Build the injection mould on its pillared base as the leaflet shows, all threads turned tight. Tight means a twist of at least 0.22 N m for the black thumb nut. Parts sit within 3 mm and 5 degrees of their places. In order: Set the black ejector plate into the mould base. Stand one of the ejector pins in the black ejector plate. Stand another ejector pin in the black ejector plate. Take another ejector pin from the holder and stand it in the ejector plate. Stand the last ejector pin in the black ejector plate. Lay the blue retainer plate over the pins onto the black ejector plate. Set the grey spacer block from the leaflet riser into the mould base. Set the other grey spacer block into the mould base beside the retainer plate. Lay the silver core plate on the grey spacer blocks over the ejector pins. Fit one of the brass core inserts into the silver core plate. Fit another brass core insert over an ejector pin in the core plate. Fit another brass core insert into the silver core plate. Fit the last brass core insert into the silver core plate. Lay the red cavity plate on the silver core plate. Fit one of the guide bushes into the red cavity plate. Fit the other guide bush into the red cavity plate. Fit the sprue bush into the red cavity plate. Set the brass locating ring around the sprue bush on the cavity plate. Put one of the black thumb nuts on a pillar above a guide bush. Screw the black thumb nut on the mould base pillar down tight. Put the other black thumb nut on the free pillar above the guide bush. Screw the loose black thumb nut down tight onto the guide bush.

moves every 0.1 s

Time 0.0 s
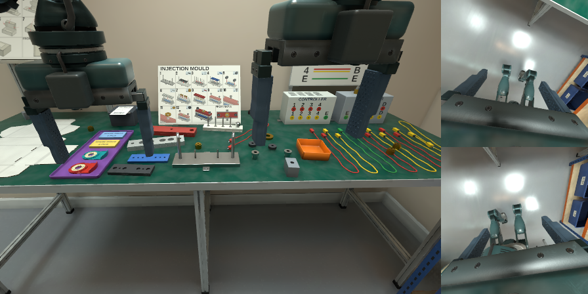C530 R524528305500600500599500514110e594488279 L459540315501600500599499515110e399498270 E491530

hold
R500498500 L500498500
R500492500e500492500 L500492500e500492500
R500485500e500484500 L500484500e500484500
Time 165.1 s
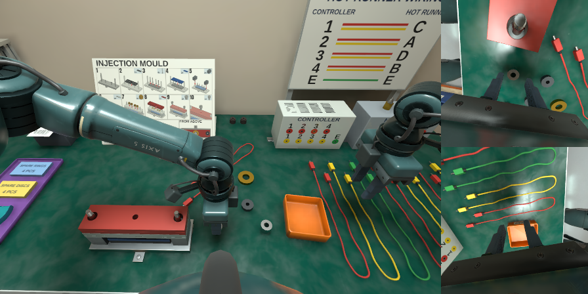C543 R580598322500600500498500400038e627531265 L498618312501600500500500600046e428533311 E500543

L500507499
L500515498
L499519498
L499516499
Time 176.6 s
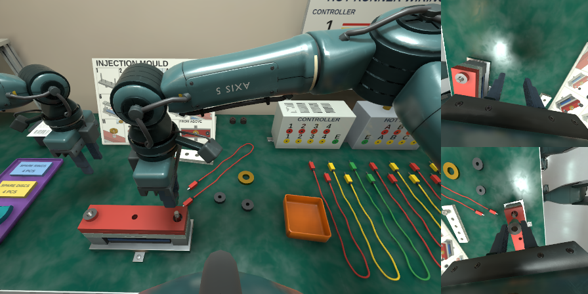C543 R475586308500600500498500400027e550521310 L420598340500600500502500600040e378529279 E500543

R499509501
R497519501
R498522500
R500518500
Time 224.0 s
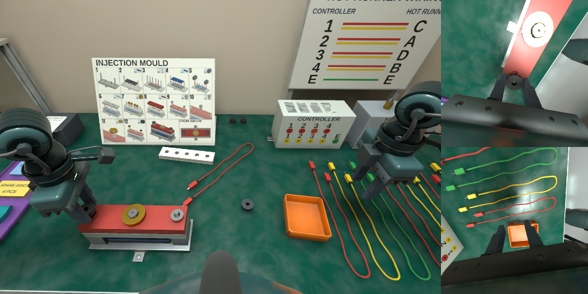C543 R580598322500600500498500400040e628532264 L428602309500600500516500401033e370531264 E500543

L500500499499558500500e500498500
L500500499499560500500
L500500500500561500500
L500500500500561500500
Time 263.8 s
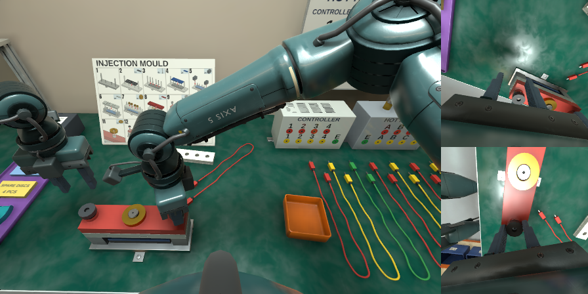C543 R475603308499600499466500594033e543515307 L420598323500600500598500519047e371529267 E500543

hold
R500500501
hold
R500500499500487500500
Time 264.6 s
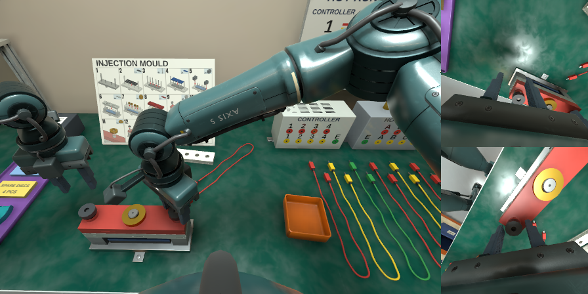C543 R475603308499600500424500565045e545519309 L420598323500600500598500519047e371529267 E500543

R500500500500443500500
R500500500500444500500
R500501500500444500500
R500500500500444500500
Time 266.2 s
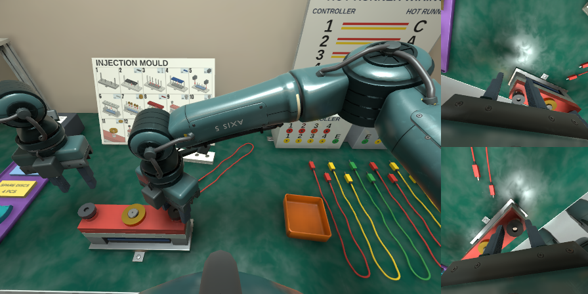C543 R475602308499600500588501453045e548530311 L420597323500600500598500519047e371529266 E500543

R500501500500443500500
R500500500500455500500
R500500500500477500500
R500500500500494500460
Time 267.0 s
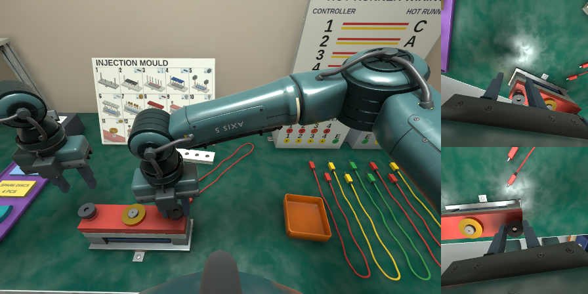C543 R475602308499600500599501512034e549531311 L420597323500600500598500519047e371529266 E500543

R500500500500536500500e498493499
R500500500500553500500
R500500500500558500500
R499500500501559500500
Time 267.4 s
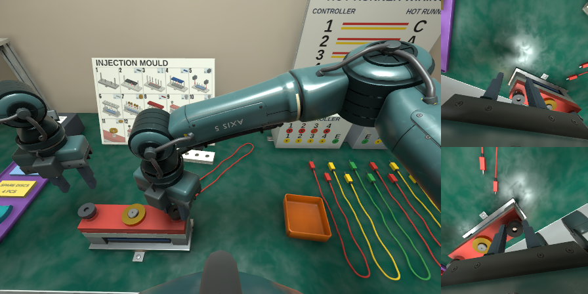C543 R475602308500600500587500450033e548529311 L420597323500600500598500519047e371529267 E500543

R499500500501560500500
R499500500501560501500
R499500500501559501500
R499500501501559501500
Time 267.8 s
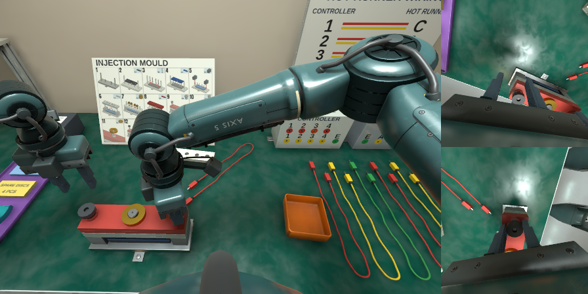C543 R475602308500600500519500402033e548528311 L420597323500600500598500519047e371529266 E500543

R498500501501560501500
R498500501501560500500
R498500502501559500500
R499500502501559500500
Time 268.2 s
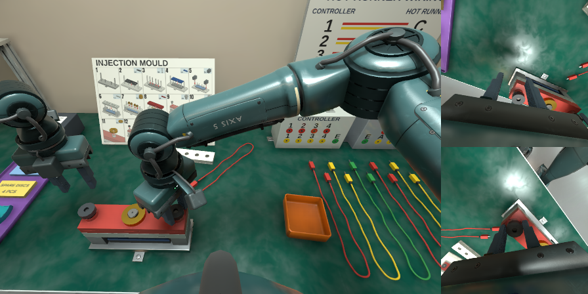C543 R475603308500600499447499415033e547526310 L420597323500600500598500519047e371529267 E500543

R499500502502559500500e497489498
R499500502502552500500
R500500501501537500500
R500500500500526500500
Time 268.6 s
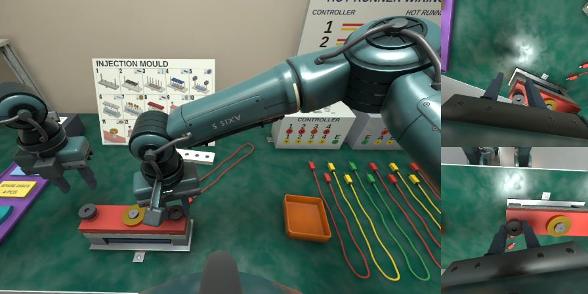C543 R475603308499600500402499480033e546523310 L420598323500600500598500519047e371529267 E500543

R500500500500522500500
R500500500500522500500
R500500500500522500500
R500500500500523500500
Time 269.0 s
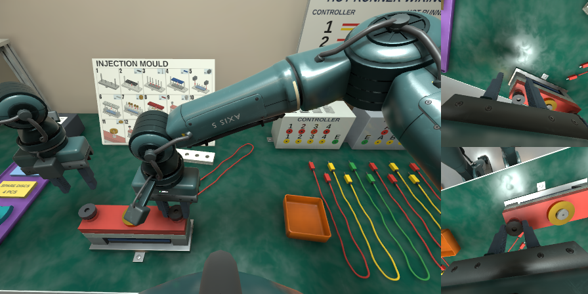C543 R475603308499600500401499510033e546522310 L420598323500600500598500519047e371529267 E500543

R500500500500523500500
R500499500500518500500
R499499500500509500500
hold
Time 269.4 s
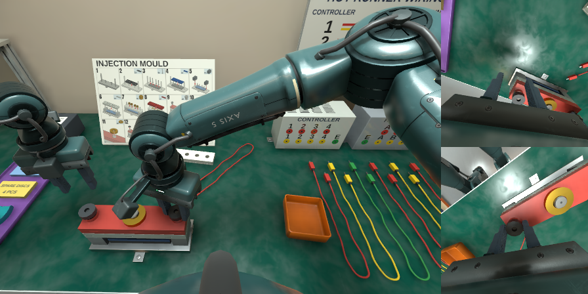C543 R475603308499600500406500533034e546521309 L420598323500600500598500519047e371529267 E500543

hold
R499500500500501500513
hold
hold
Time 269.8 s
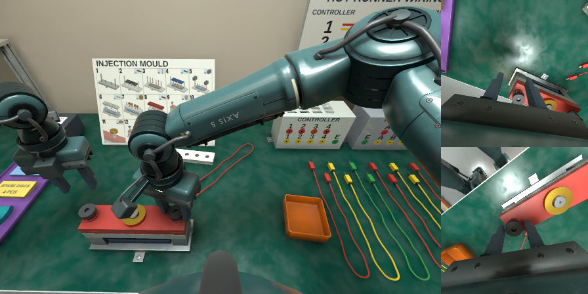C543 R474603308499600500406500534046e545521309 L420598323500600500598500519047e372529267 E500543

hold
R501494500
R501484500
R509476502
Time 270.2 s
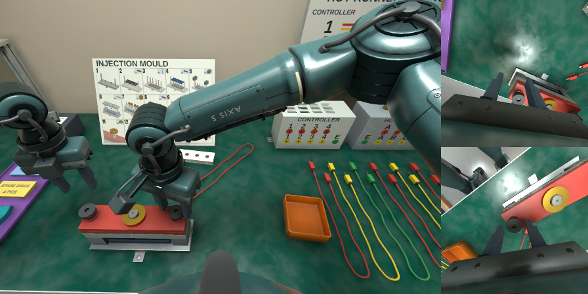C543 R475599308499600500406500534046e546520309 L420598323500600500598500519047e372529267 E500543

R524472503
R541477505
R554486507
R561496508
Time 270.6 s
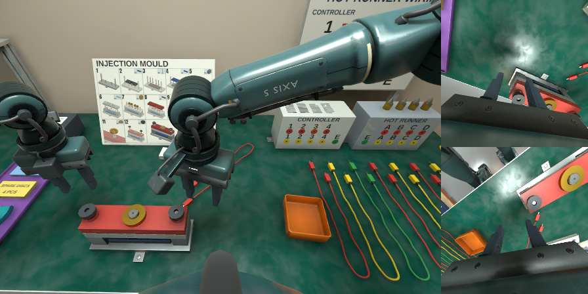C543 R490591310499600500406499534046e562514308 L420598323500600500598500519047e371529267 E500543

R564502508e560497488
R564505508e558498483
R563505508
R563506508
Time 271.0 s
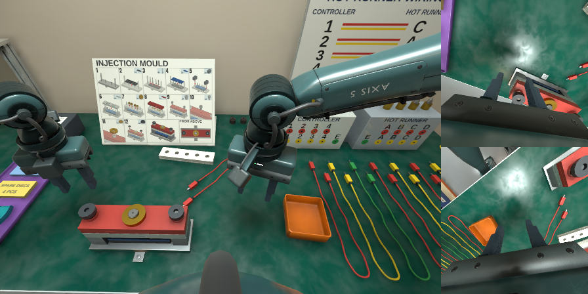C543 R520592314499600500406499534046e587513301 L420598323500600500598500519047e371529267 E500543

R563506508
R563506508
R563506508
R563507508e541512463
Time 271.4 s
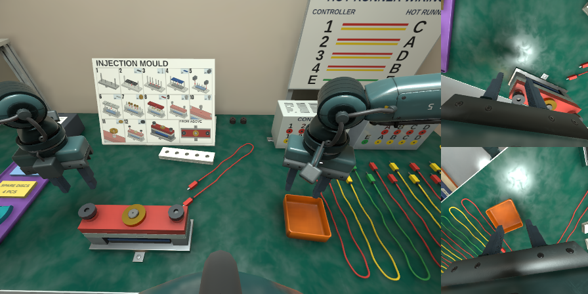C543 R546595318499600500406499534046e609518287 L420598323500600500598500519047e371529266 E500543

R563507508e537512461
R562506508e531512462
R559505507499500499500
R550505506
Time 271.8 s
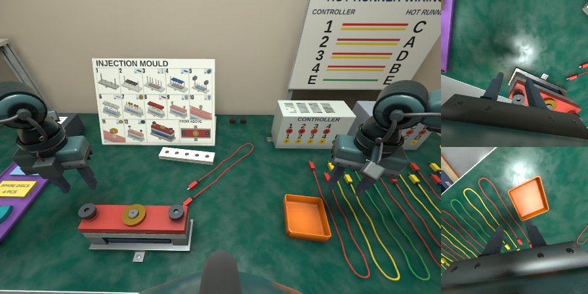C543 R569597320499600500406499534046e623523271 L420598323500600500598500519047e371529267 E500543

R537504505
R522502503500500500500
R510500502
hold
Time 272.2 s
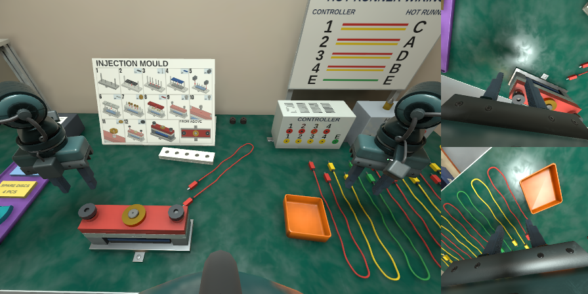C543 R580598322499600500406500534046e627527265 L420598323500600500598500519047e371529267 E500543

hold
hold
hold
hold
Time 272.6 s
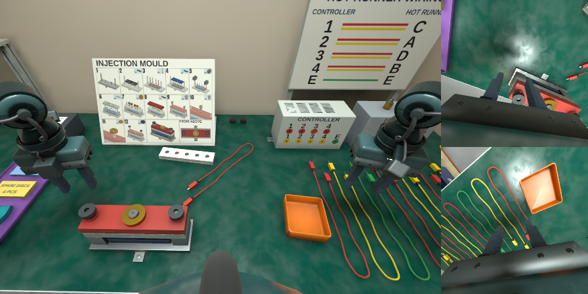C543 R580598322500600500406500534046e627526265 L420598323500600500598500519047e371529267 E500543

hold
hold
hold
hold
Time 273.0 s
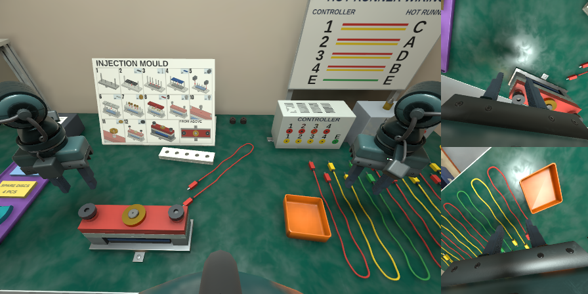C543 R580598322500600500406500534046e627526265 L420598323500600500598500519047e371529267 E500543

done
